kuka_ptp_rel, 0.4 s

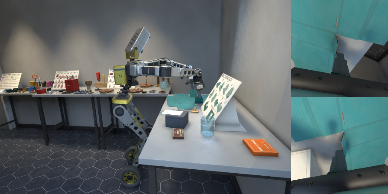R joints 87 35 -94 68 94 -69 35, 592 -192 72, 18 19 -97, 2 98 20, 0. L joints 97 21 -113 60 111 -61 31, 607 122 75, 16 -21 -96, 6 98 -20, 0. Torso joints 346. Base. Camera 221 -1571 418, -5 97 -23, 100 4 -6

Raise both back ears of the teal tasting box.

R: PTP_REL {A1 -3.05, A2 -1.42, A3 3.58, A4 -0.95, A5 3.92, A6 3.63, A7 -1.47}
L: PTP_REL {A1 -2.72, A2 -0.90, A3 3.20, A4 -1.04, A5 4.76, A6 3.59, A7 -2.02}
L: GRIP(0.3)
SET_torso({t1 3.0})
